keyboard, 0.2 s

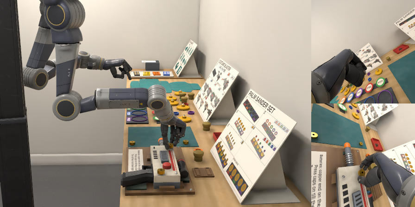R 61 550 1391, 0 100 -1, 57 0 82, 28, tips 13 25 124, 24 69 125, 6 67 124, -10 40 58, -22 41 53. L -122 395 1850, 64 76 3, -76 65 -3, 0, tips 21 -44 80, 17 -48 125, 6 -44 74, -10 -40 66, -22 -39 59. Base. Camera 614, 0 27 96, 100 -1 0

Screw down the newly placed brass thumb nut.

R> q26 x7 thumb 1 5 0 index 0 -4 0 middle 0 -4 0 ring 0 0 5 little 0 -2 5
